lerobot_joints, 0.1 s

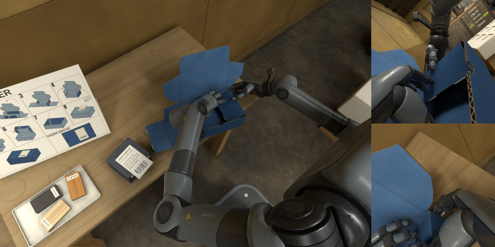R joints -14 20 -14 114 41 -46 77, 503 -142 871, 24 92 -32, 73 -39 -56, 60, tips 19 17 124, 28 90 125, 6 97 124, -17 94 121. L joints 32 36 -53 93 95 -38 -60, 508 -40 849, 8 -41 -91, -8 91 -41, 96, tips 14 12 122, 29 -108 123, 6 -107 125, -19 -114 118. Torso joints 732. Base. Camera 199 406 1694, 34 -33 -88, -62 -78 5
{"right_j1.pos": -14.1, "right_j2.pos": 20.1, "right_j3.pos": -13.6, "right_j4.pos": 113.7, "right_j5.pos": 41.5, "right_j6.pos": -46.3, "right_j7.pos": 76.8, "right_grip.pos": 63, "right_thumb_x.pos": 18.6, "right_thumb_y.pos": 17.0, "right_thumb_z.pos": 123.5, "right_index_x.pos": 27.5, "right_index_y.pos": 90.4, "right_index_z.pos": 124.6, "right_middle_x.pos": 5.6, "right_middle_y.pos": 97.4, "right_middle_z.pos": 124.2, "right_ring_x.pos": -16.8, "right_ring_y.pos": 93.7, "right_ring_z.pos": 120.6, "left_j1.pos": 31.9, "left_j2.pos": 35.7, "left_j3.pos": -52.9, "left_j4.pos": 92.9, "left_j5.pos": 94.8, "left_j6.pos": -37.6, "left_j7.pos": -59.9, "left_grip.pos": 100, "left_thumb_x.pos": 13.8, "left_thumb_y.pos": 11.5, "left_thumb_z.pos": 122.0, "left_index_x.pos": 29.3, "left_index_y.pos": -107.9, "left_index_z.pos": 122.7, "left_middle_x.pos": 5.6, "left_middle_y.pos": -107.0, "left_middle_z.pos": 124.6, "left_ring_x.pos": -18.7, "left_ring_y.pos": -114.3, "left_ring_z.pos": 118.0, "t1.pos": 731.5, "forward.pos": 0.0, "left.pos": 0.0, "turn_left.pos": 0.0}

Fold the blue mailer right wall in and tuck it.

{"right_j1.pos": -9.0, "right_j2.pos": 26.2, "right_j3.pos": -11.7, "right_j4.pos": 110.0, "right_j5.pos": 58.7, "right_j6.pos": -52.9, "right_j7.pos": 71.5, "right_grip.pos": 11, "right_thumb_x.pos": 20.0, "right_thumb_y.pos": 50.6, "right_thumb_z.pos": 113.5, "right_index_x.pos": 25.5, "right_index_y.pos": 68.8, "right_index_z.pos": 123.6, "right_middle_x.pos": 5.6, "right_middle_y.pos": 84.1, "right_middle_z.pos": 124.3, "right_ring_x.pos": -16.3, "right_ring_y.pos": 87.5, "right_ring_z.pos": 121.3, "left_j1.pos": 37.5, "left_j2.pos": 34.8, "left_j3.pos": -60.3, "left_j4.pos": 90.9, "left_j5.pos": 86.4, "left_j6.pos": -38.1, "left_j7.pos": -47.9, "left_grip.pos": 100, "left_thumb_x.pos": 18.6, "left_thumb_y.pos": 13.3, "left_thumb_z.pos": 121.9, "left_index_x.pos": 29.0, "left_index_y.pos": -106.2, "left_index_z.pos": 123.6, "left_middle_x.pos": 5.6, "left_middle_y.pos": -107.1, "left_middle_z.pos": 124.6, "left_ring_x.pos": -17.5, "left_ring_y.pos": -103.6, "left_ring_z.pos": 121.5, "t1.pos": 729.7, "forward.pos": 0.0, "left.pos": 0.0, "turn_left.pos": 0.0}
